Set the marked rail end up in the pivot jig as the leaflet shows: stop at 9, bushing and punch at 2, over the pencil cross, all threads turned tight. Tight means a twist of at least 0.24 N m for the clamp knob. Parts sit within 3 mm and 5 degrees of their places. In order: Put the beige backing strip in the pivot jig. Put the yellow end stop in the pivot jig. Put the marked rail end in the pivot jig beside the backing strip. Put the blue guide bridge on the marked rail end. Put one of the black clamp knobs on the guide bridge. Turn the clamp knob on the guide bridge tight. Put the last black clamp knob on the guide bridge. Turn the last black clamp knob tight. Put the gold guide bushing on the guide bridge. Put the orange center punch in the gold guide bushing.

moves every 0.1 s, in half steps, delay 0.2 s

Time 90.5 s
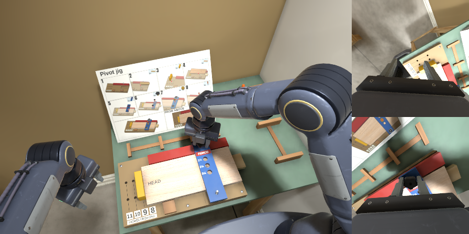C555 R513686349500600500593500464034e552573308 L431661298500600500538500592073e439574225

R501500494500622500500
R501500494500620500500
R501500494500620500500
R500500496500622500500
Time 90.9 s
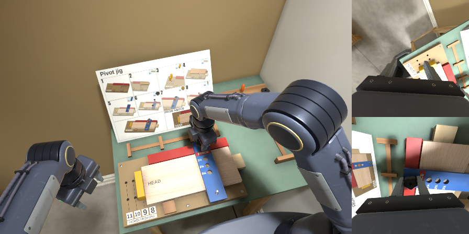C555 R513686349500600500530500405034e544574300 L431661298500600500538500592073e439574225

R500500496500612500510
R502498497500572500500
hold
R501498498500504500500
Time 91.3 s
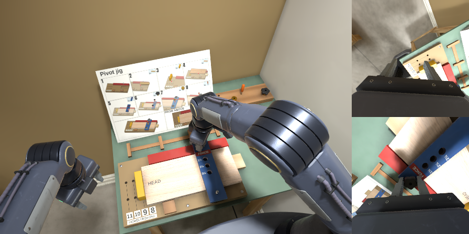C555 R513686348500600500456500410034e537577293 L431661298500600500538500592073e439574225

hold
hold
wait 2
R504500498500450500500
R504500498500400500500
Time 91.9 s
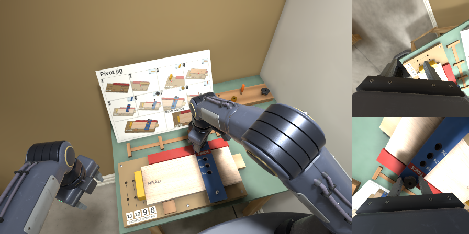C555 R513686348500600500445500416044e535578292 L431661298500600500538500592073e439574225

R503498499500380500500
R503498499500378500500
R501498498500378500500
R501498498500380500500
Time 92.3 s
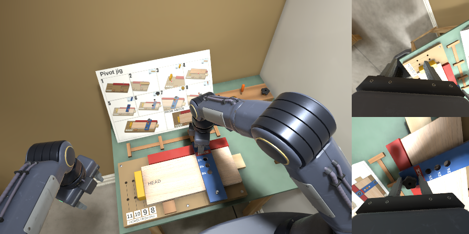C555 R513687348500600500499500400044e540575297 L431661298500600500538500592073e439574225

R503498499498380499500
R503498499498378499500
R503500499499378502500
R501498498499382502500
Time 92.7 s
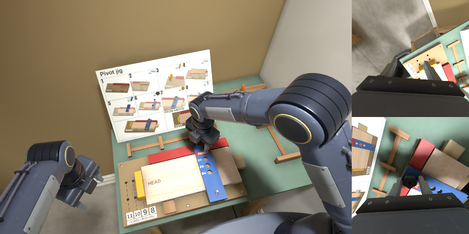C555 R513686348501600500570500429044e548573304 L431661298500600500538500592073e439574225

R504498498500380500500
R503498499500380500500
R503500499498380499500
R501500498498378499500
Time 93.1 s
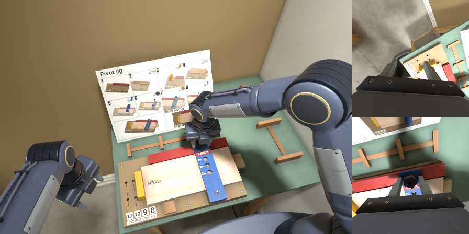C555 R513686348500600500597500523044e556573312 L431661298500600500538500592073e439574225

R501498498500378500500
R501498498499380502500
R504498498499378502500
R503500499500380500500
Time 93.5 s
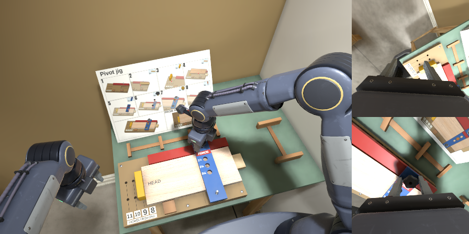C555 R513686348501600500554500584044e563575319 L431661298500600500538500592073e439574225

R503500499500380500500
R501500498500382500500
R504498498500378500500
R504498498500378500500
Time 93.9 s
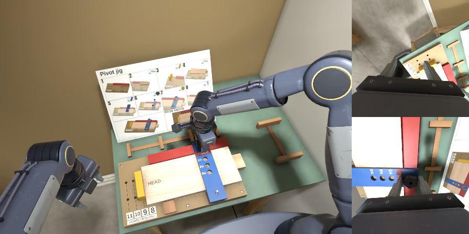C555 R513686348500600500457500590044e570579325 L431661298500600500538500592073e439574225

R503500499500380500500
R501500498500378500500
R501498498500378500500
R503498499500388500460
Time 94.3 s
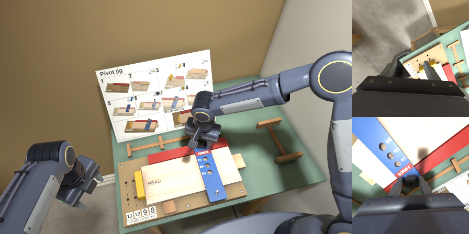C555 R513686348500600500403500523044e575583331 L431661298500600500538500592073e439574225

R503500499500430500460
R502500497500472500460
hold
R503498499500500500465
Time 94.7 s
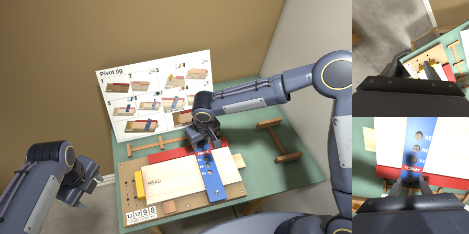C555 R513686348501600501413501450044e579588335 L431661298500600500538500592073e439574225

hold
hold
hold
R503498499500550500500
R503498499500600500500
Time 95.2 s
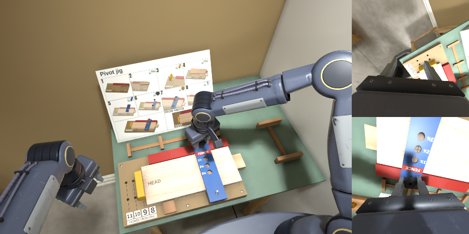C555 R513687348501600500414501448034e579588335 L431661298500600500538500592073e439574225

R503498499500622500500
R503498499500622500500
R504498498502622501500
R504498498502622501500
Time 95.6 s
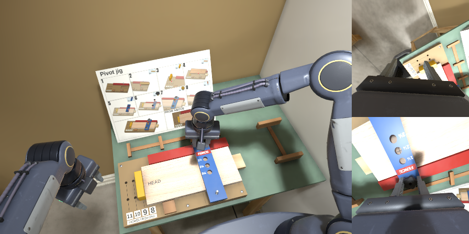C555 R513687348500600500401501514034e576585332 L431661298500600500538500592073e439574225

R505498499500622500500
R505498499501622498500
R505498499501622498500
R507498497501624498500
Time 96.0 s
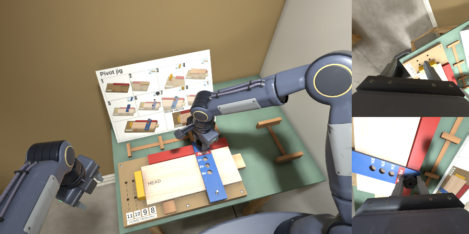C555 R512687348500600500449500586034e571580327 L431661298500600500538500592073e439574225

R507498497501622498500
R507498497501622498500
R505498496501622498500
R505498496501622498500
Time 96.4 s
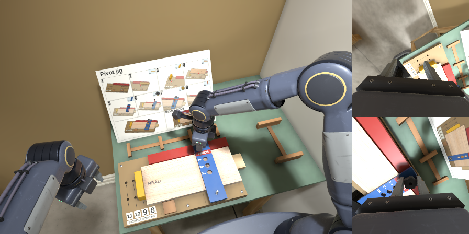C555 R512687348500600500525500597034e565576320 L431661298500600500538500592073e439574225

R506498494501622498500
R506498494501622498500
R506498494501618498500
R504498493500622500500
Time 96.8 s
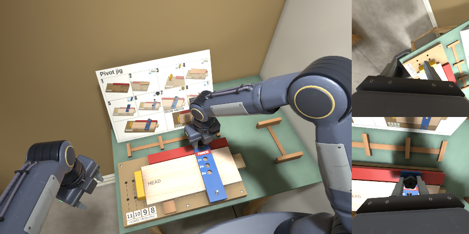C555 R513687349500600500596500529034e558574314 L431661298500600500538500592073e439574225

R504498493500620500500
R503498495500618500500
R503498495500622500500e455508459
R503498495500624500500
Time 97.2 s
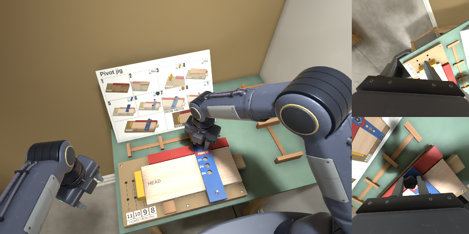C555 R513687349500600500583500444034e551573306 L431661298500600500538500592073e439574225

R503498495500620500500
R503498495500620500500
R502498497500622500500
R502498497500616500510
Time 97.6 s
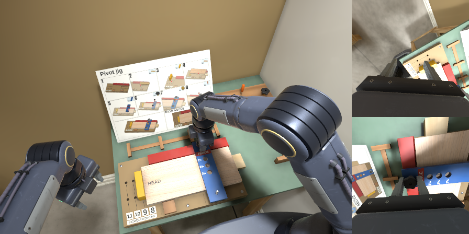C555 R513687348500600500509500400034e542575298 L431661298500600500538500592073e439574225

R502498497500572500500
hold
R503498499501504498500
R503500499
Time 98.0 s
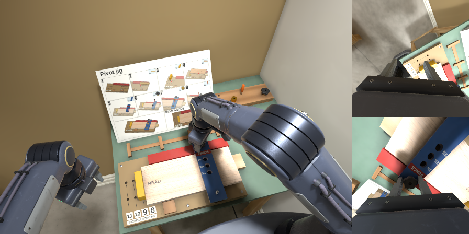C555 R513687348500600500447500415042e535578292 L431661298500600500538500592073e439574225

hold
hold
hold
R504498498499452502500
R502498497499404502500
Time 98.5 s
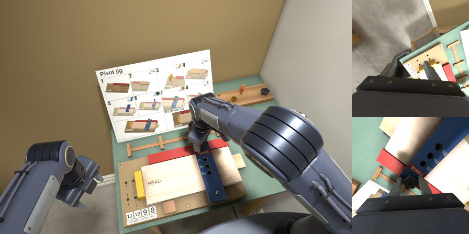C555 R513687348501600500445501416044e535578291 L431661298500600500538500592073e439574225

R503498499500386500500
R503500499500384500500
R501498498500386500500
R503498499500384500500
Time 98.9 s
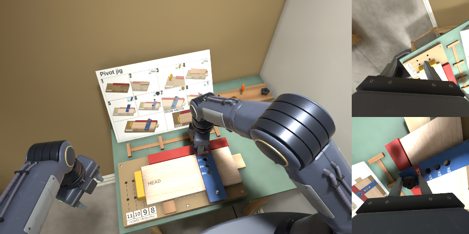C555 R513687348500600500497500400044e540576296 L431661298500600500538500592073e439574225

R503498499498384499500
R503498499498386499500
R501498498500386500500
R501498498499386502500
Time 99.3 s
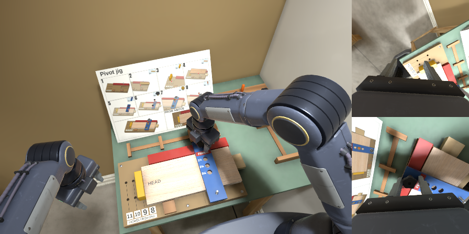C555 R513687348501600500573500432044e548574303 L431661298500600500538500592073e439574225

R501498498499386502500
R503498499500384500500
R504500498500388500500
R504500498498384499500
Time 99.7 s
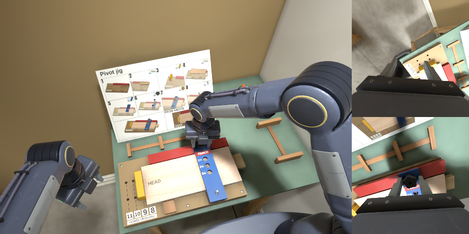C555 R513687348500600500599500511044e555573311 L431661298500600500538500592073e439574225

R503498499498386499500
R501498498500386500500
R501500498500386500500
R503500499500386500500
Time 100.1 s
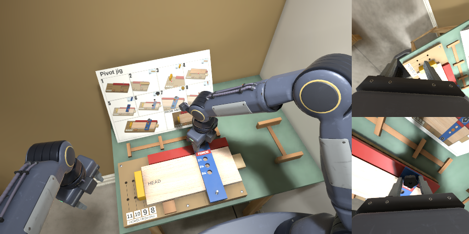C555 R513687348501600500566500575044e562575317 L431661298500600500538500592073e439574225

R503498499499386502500
R504498498499386502500
R502500497500386500500
R501500498500392500460
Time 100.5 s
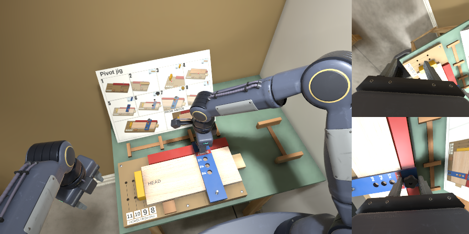C555 R513687348500600500477500597044e568578324 L431661298500600500538500592073e439574225

R503498499500432500460
R503498499500476500460
hold
hold
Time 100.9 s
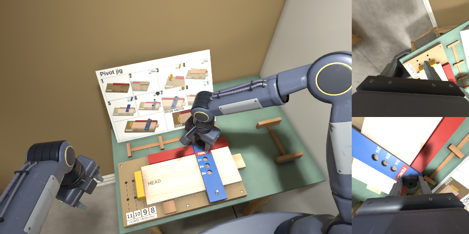C555 R513687348500600500419500558044e573581328 L431661298500600500538500592073e439574225

R504498498500502500490
R504498498500502500490
R504498498500500500490
hold
hold
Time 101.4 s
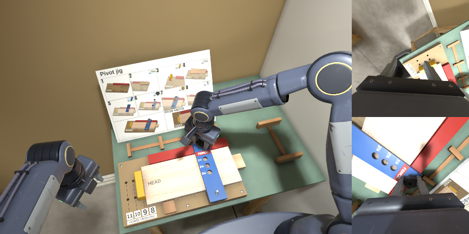C555 R513687348500600500418500557034e573581328 L431661298500600500538500592073e439574225

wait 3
R504498498500550500500
R504498498500598500500
R504500498500618500500
R504500498500622500500
R505500496500622500500
